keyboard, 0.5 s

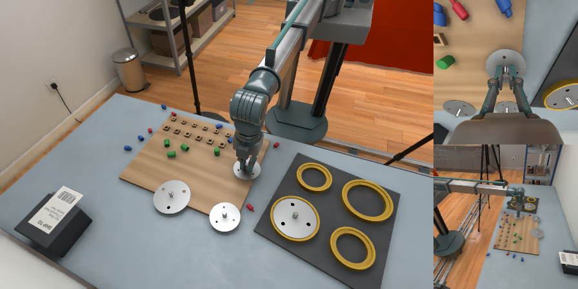R 49 598 435, 0 100 0, 91 0 -41, 11. Base. Camera 633, -5 75 66, 100 7 0

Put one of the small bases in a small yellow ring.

> d79 r23 s16 q7 x11
